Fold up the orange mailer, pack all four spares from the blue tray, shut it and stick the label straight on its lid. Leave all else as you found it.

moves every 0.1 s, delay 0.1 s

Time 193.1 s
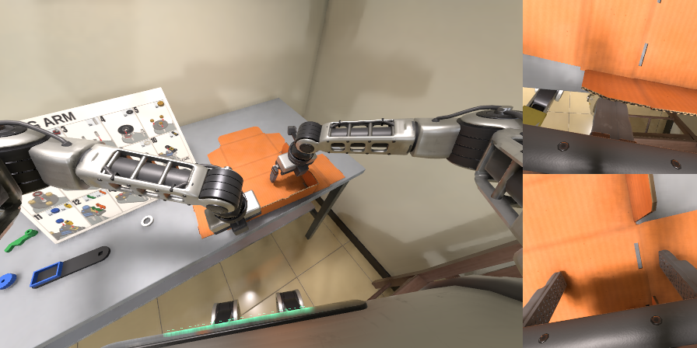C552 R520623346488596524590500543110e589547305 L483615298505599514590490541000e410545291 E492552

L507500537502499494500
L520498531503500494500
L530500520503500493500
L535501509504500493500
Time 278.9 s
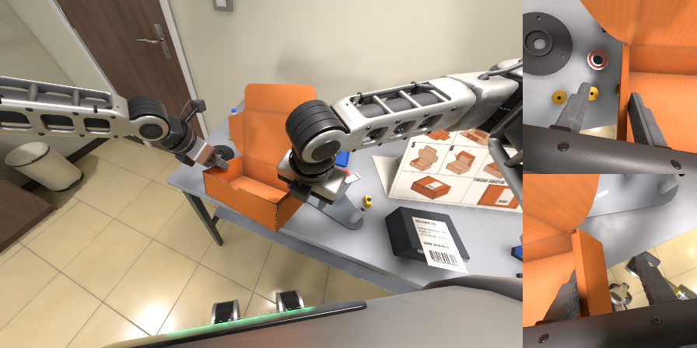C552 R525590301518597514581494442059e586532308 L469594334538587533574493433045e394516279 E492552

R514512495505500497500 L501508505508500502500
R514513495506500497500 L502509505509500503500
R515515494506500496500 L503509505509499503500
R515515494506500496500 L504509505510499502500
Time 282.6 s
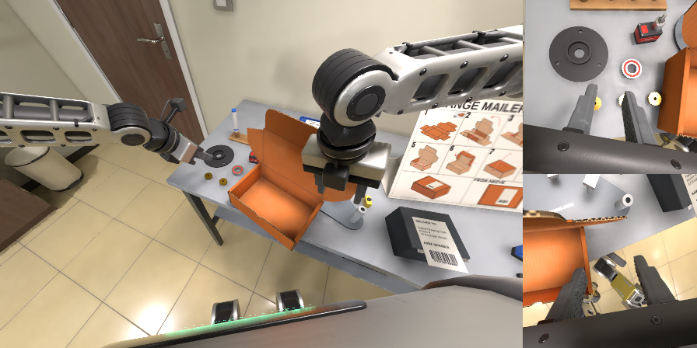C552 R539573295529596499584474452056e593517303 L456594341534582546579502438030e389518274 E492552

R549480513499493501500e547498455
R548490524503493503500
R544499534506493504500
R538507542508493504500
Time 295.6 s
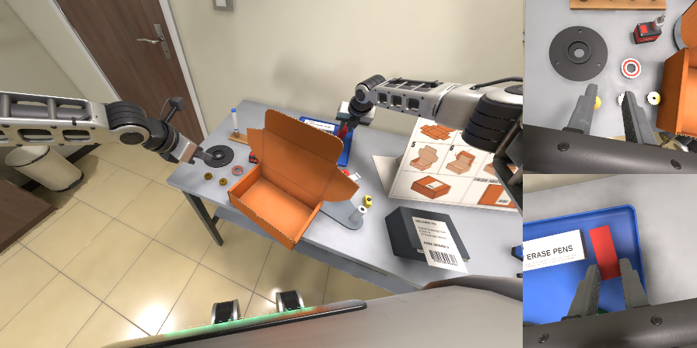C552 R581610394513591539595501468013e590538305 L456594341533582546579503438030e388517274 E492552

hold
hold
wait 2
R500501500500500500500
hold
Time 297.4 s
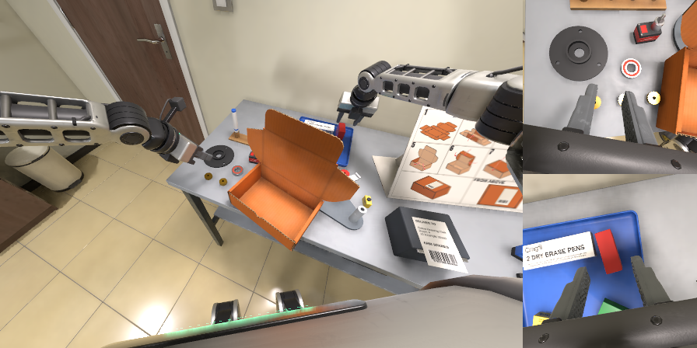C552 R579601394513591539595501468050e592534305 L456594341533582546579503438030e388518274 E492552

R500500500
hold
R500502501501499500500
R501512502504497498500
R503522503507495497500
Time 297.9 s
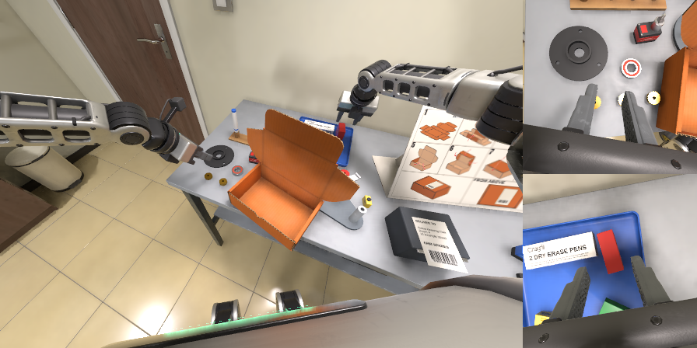C552 R579601394513590541595501469050e592534305 L456594341533582546579503438030e388518274 E492552

R504526504507495497500
R503524506506496498500
R502520509
R502516509
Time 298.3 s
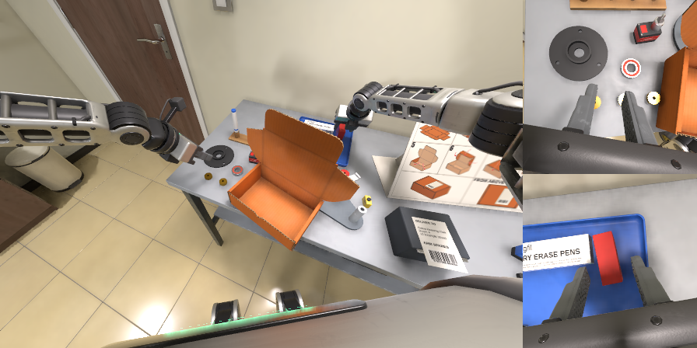C552 R580612396513586550597500475050e593539304 L456594341533582546579503438030e388518274 E492552

R501509506
hold
R500500500
hold
R501500500500500500460
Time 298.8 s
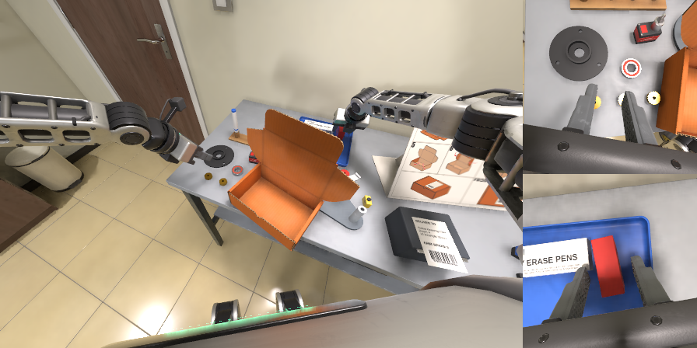C552 R581615398513586550597500475050e589542305 L456594341533582546579503438030e388518274 E492552

R500500500500500500460
R500500500500500500460
R500500500500500500477
R500499500
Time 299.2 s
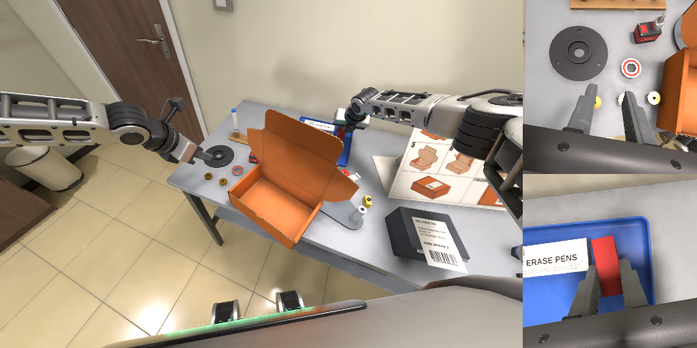C552 R581615398513586550597500475023e589542305 L456594341533582546579503438030e388518274 E492552

R500491499e503492501
R499482498
R499477497
R499478497
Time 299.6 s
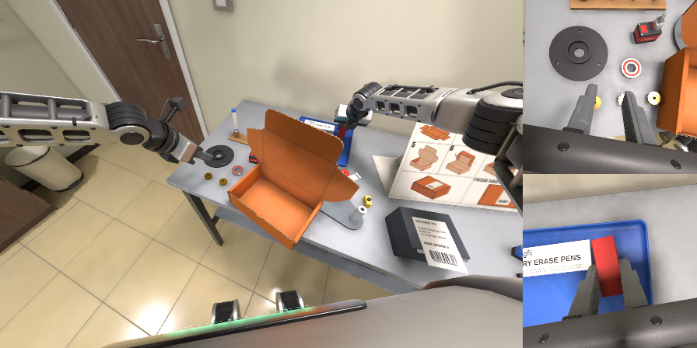C552 R580610397513586550597500475023e591539305 L456594341533582546579503438030e388518274 E492552

R500486498
hold
R500500500
hold
R499497499
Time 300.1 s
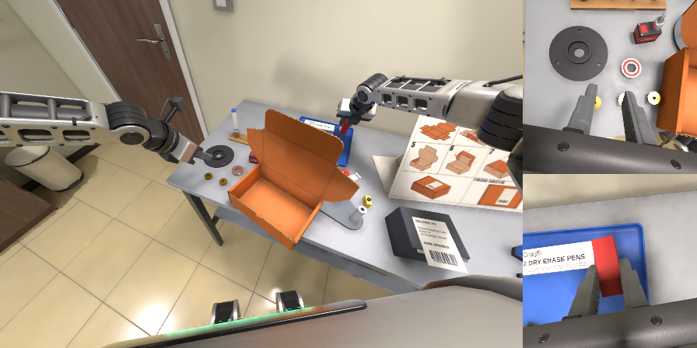C552 R580605397513586550597500475023e593536303 L456594341533582546579503438030e388518274 E492552

R499481491
R498467481499501499500
R498478466499502498500
R498500455498503497500e526491478
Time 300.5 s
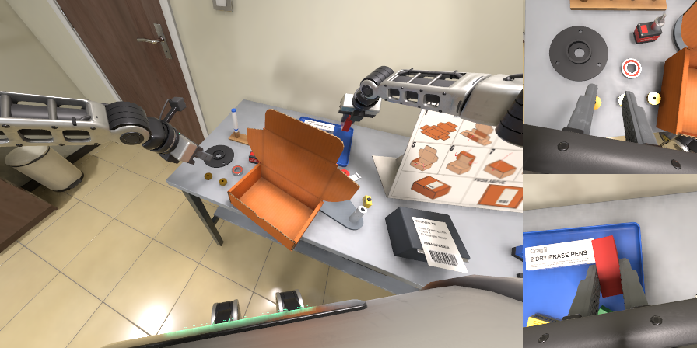C552 R580598393514586550597499474023e598532301 L456594341533582546579503438030e388518274 E492552

R500509448497504496500e524495478
R499504446497504496500e523495477
R499496446497504496500e521496477
R499487448496505495500e516494479
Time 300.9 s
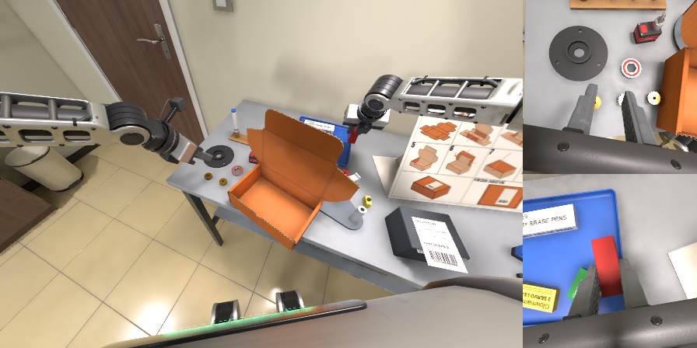C552 R579598372520586546595494470023e609529291 L456594341533582546579503438030e388518274 E492552

R498479451495505495500e513493482
R497473454496505495500e511493484
R496467457496505495500e508492487
R495464460495505495500e505490491
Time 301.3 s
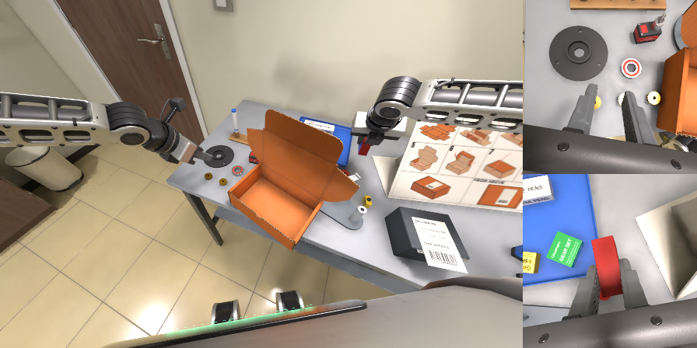C552 R579591351529587541592486464023e615527282 L456594341533582546579503438030e388518274 E492552

R494462462495505495500e503489494
R492461463495505495500
R489461464495504495500
R486463464494504495500
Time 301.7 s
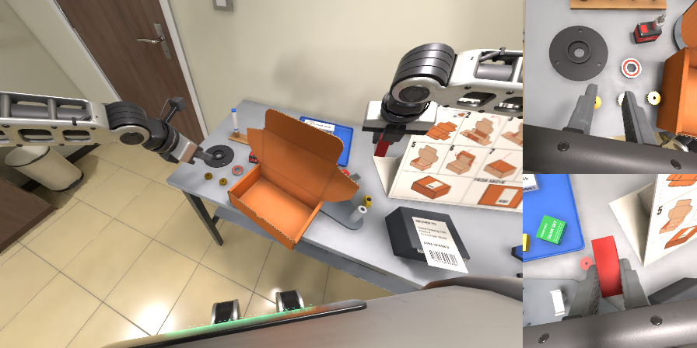C552 R576574335538586533588477459023e617522279 L456594341533582546579503438030e388517274 E492552

R482464463494504495500e489478512
R479466463494505495500e485466513
R474471462495505496500e478459514
R470478462495505497500e472454513
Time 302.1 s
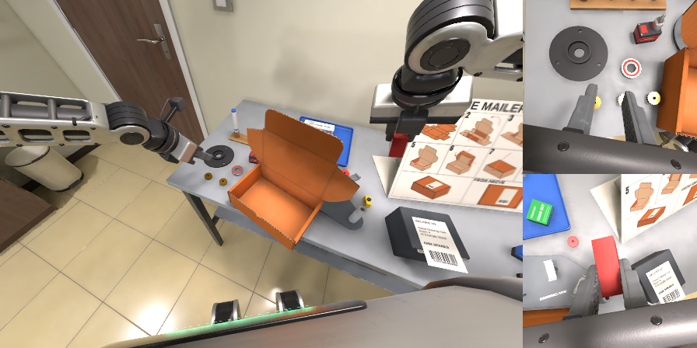C552 R569559320545586525584468456023e612513283 L456594341533582546579503438030e388518274 E492552

R465487463496504498500e465452513
R461495465497505499500e458460517
R458505469499505500500e453471522
R456514474500504501500e449481525
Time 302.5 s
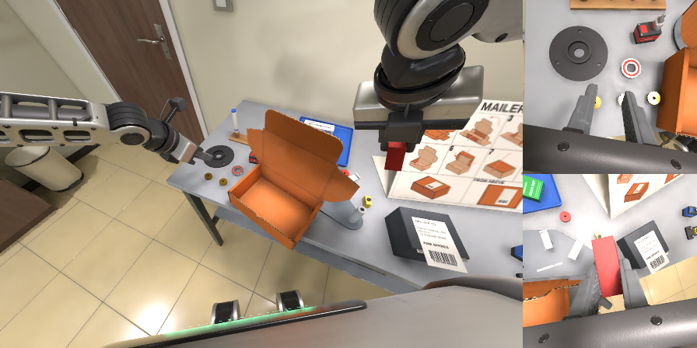C552 R555553304550585518580463452023e599495289 L456594341533582546579503438030e388518274 E492552

R455523481502503502500e446489527
R455529488504503504500e445497526
R456533495505503505500e447505524
R458536502505502505500e450511521 L500500500
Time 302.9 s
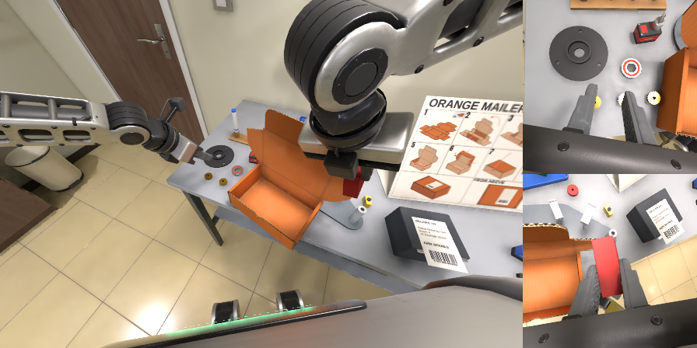C552 R536561296549585519578467447023e576489300 L456594341533582546579503438030e388518274 E492552

R460537510506502506500
R462536518508502507500
R464534525508502507500
R467532531508501506500
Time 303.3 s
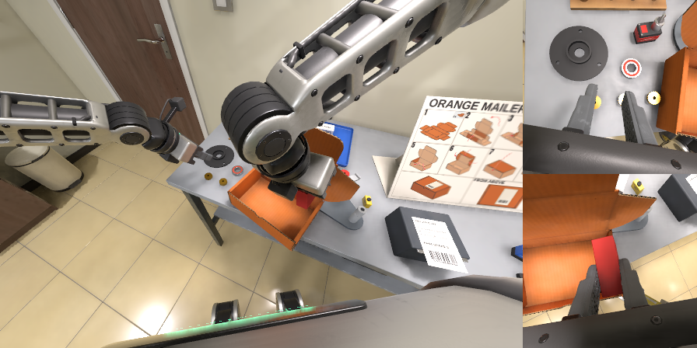C552 R520576300543587525578478442023e556495307 L456594341533582546579503438030e388517274 E492552

R471529537508501506500
R474526542508501506500
R476522546508501506500e488516505
R479518545507501506500e489513503
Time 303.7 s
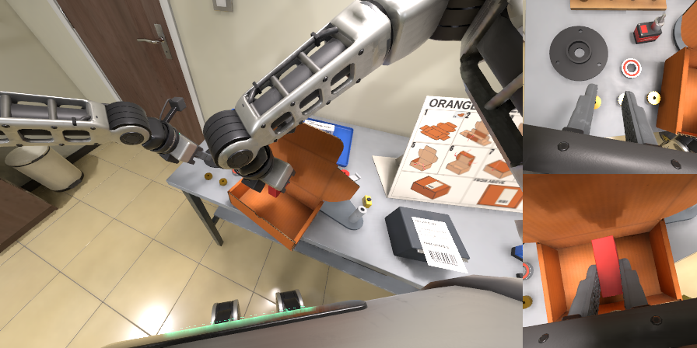C552 R507588315537587534578491438023e547504311 L456594341533582546579503438030e388517274 E492552

R487511529505501504500
hold
hold
hold
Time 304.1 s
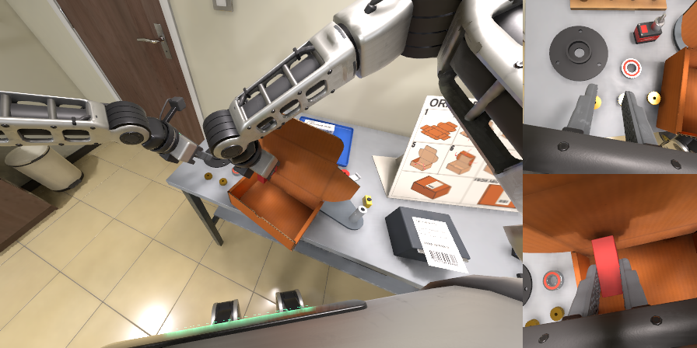C552 R502593327532586540578500437023e544507312 L456594341533582546579503438030e388517274 E492552

R500519501
R500537500
R500542500
R499536500e499535506
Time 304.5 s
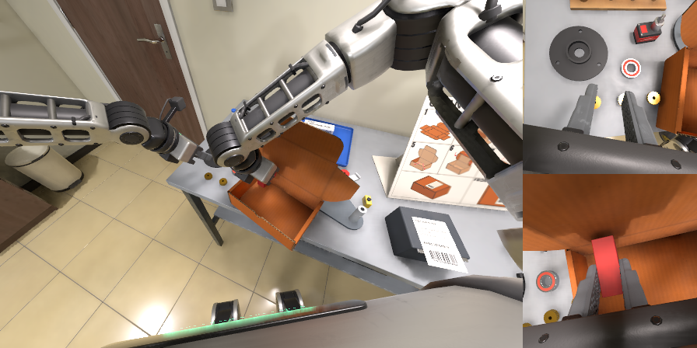C552 R502601327532586540578500437023e542512313 L456594341533582546579503438030e388517274 E492552

R499529500e503536505
R500522499500500500516e505528503
R500512500e503515501
Re503507501
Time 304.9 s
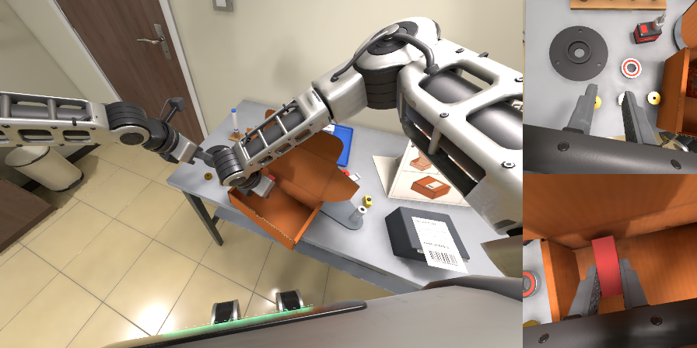C552 R501614327532586540578500437027e542526315 L456594341533582546579503438030e388517274 E492552

hold
hold
hold
hold
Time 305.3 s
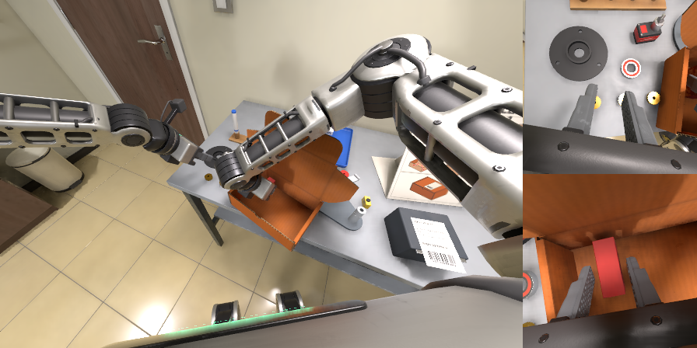C552 R502616327532586540578500437039e543529315 L456595341533582546579503438030e388518274 E492552

hold
hold
R500485500
R500469500
R501458500e510472499
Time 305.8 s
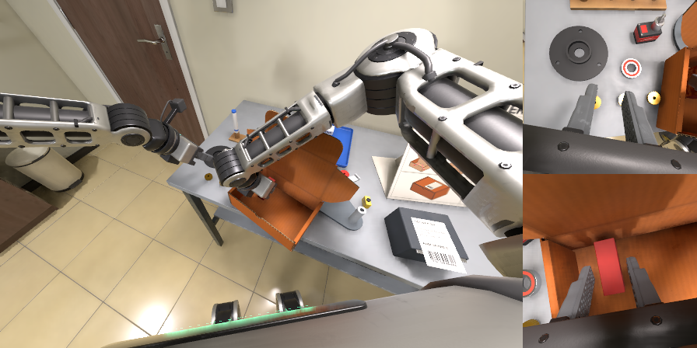C552 R501611327532586540578500437039e544527315 L456595341533582546579503438030e388518274 E492552

R503455498499499500523e512468497
R511457489495497499500e521469496
R521462478490494499520
R528467472487492499500
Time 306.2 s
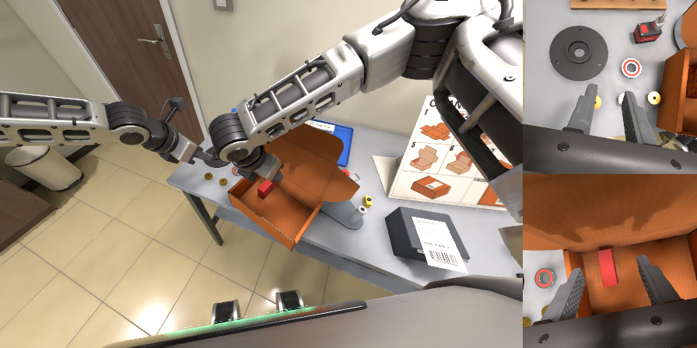C552 R505592323531588537580497440070e550514314 L456594341533582546579503438030e388517274 E492552

R531470470486491499500
R534472470486491499500
R536473472486491500500
R538474474485490500500
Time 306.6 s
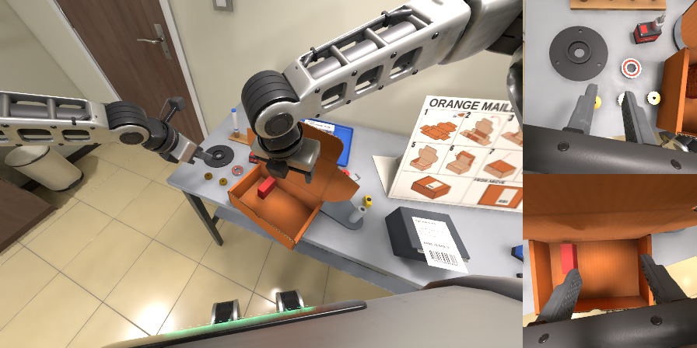C552 R518579311528593523587486453070e568506310 L456594341533582546579503438030e388517274 E492552

R540474477485489501500
R543476481486489501500e556497469
R545478485488488502500
R547482491490486502500
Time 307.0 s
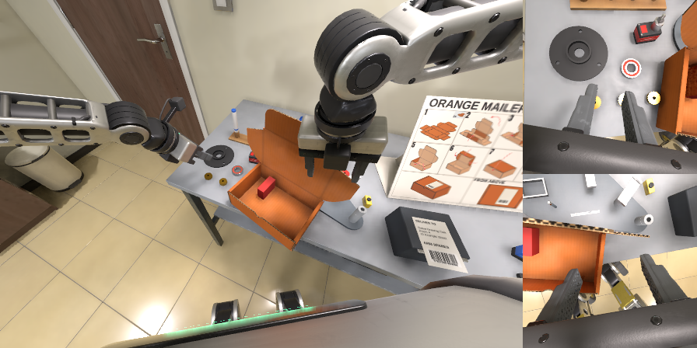C552 R536569302523597508594480471070e591504300 L456594341533582546579503438030e388517274 E492552

R548487499492485503500
R547494512495484504500
R544501523498483505500
R538510533502483505500
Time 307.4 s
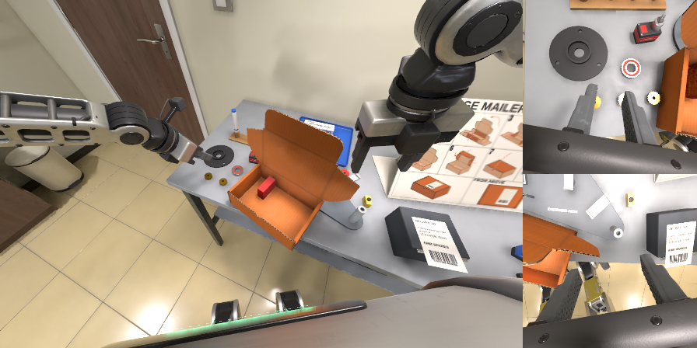C552 R555564304516599504599485495070e613512282 L456594341533582546579503438030e388517274 E492552

R531517540504484504500
R523522544505485504500
R517525546506486504500
R512527547506487504500
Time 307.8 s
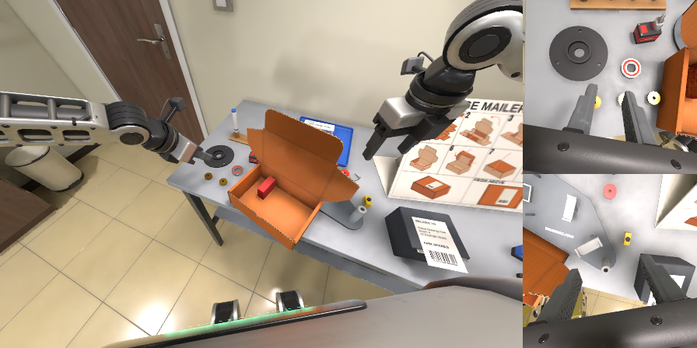C552 R566571321506599512598492518070e621521272 L456594341533582546579503438030e388517274 E492552

R509528547505488503500e496502510
R506529547505488503500e492500516
R503531547505489503500e491501518
R501532546504489504500e487502523
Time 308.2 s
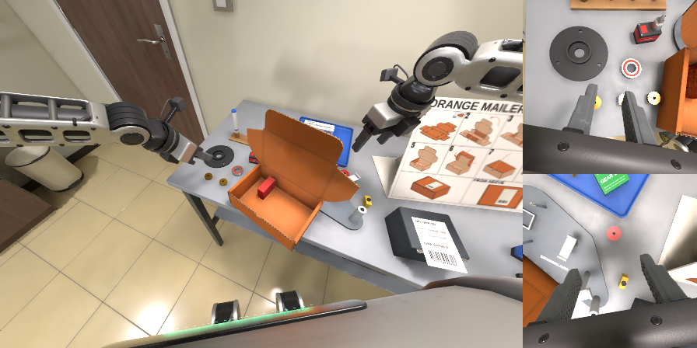C552 R569582340498598519594495535070e619522275 L456594341533582546579503438030e388517274 E492552

R500532545503489503500e485504525
R499532544503490503500
R497533543503490503500
R497534543502489503500
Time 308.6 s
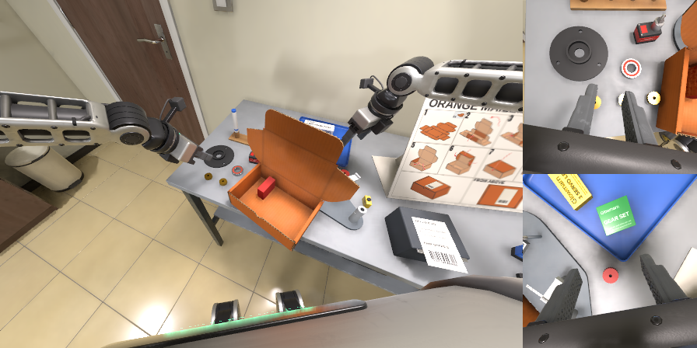C552 R569595359489597521587499549070e613524286 L456594341533582546579503438030e388517274 E492552

R496532540502490503500
R498521525502494501500
R500509509
hold
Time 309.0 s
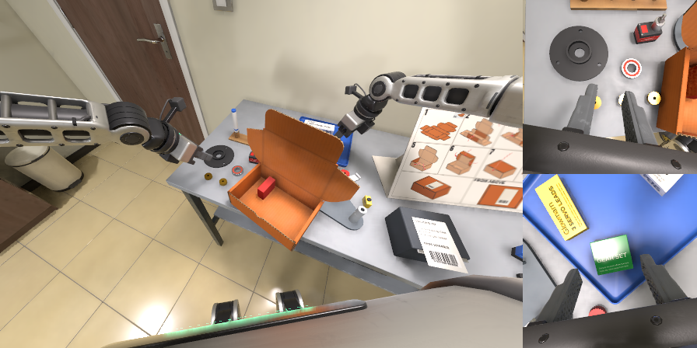C552 R567605372484596522581501559070e603530296 L456594341533582546579503438030e388517273 E492552

hold
hold
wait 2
R501501500
hold
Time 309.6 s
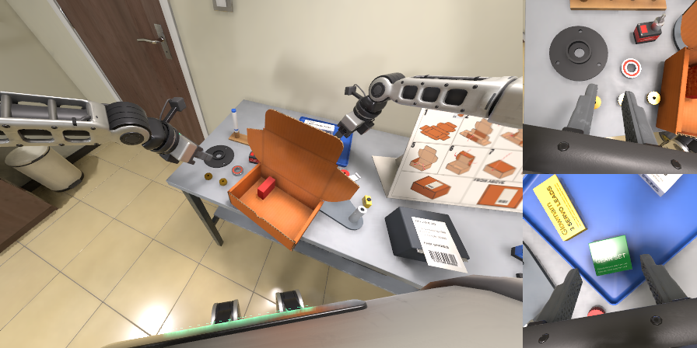C552 R567606372484596522581500558070e603531297 L456594341533582546579503438030e388517274 E492552

hold
hold
R499513502
R498526503500499500500
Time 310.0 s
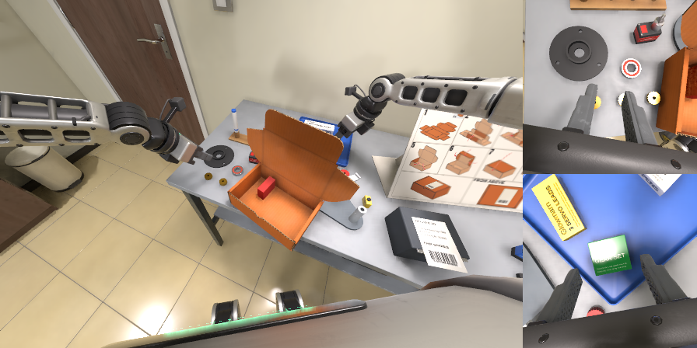C552 R568606372484596522581500558070e603531297 L456594341533582546579503438030e388517274 E492552

R498530503
R498525503
R497521503e491508506
R497517504e491506506
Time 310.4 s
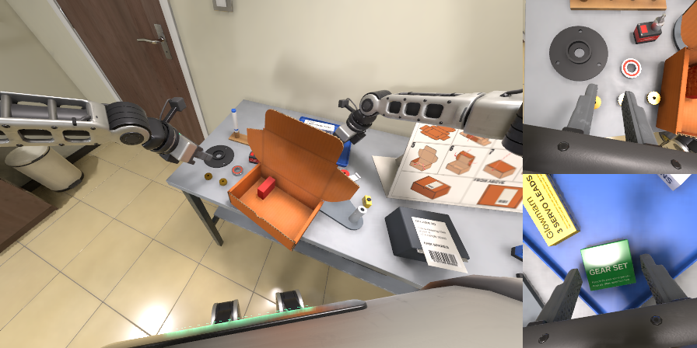C552 R566618373484596522581500559070e600536299 L456594341533582546579503438030e388517274 E492552

R499510503
hold
hold
R500499500500500500460
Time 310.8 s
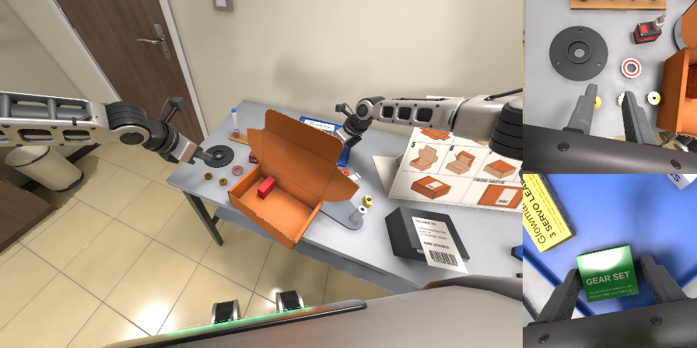C552 R566622374484596522581500559070e597538301 L456594341533582546579503438030e388517274 E492552

R500500500500500500460
R500500500500500500460
R500500500500500500490
R500499500500500500490
R500491499500500500490
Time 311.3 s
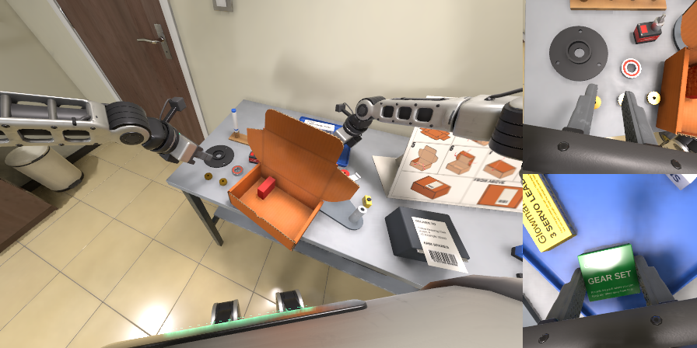C552 R566621374484596522581500559055e597538301 L456594341533582546579503438030e388517274 E492552

R501481499
R501476499
R501478499
R500486499
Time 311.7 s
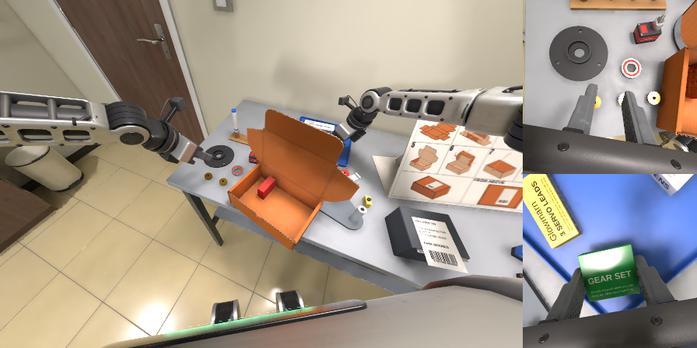C552 R566614374484596522581500559055e599535299 L456594341533582546579503438030e388517274 E492552

hold
hold
hold
R502478496500501500500
R503457490500502500500e515478488 Le500500500
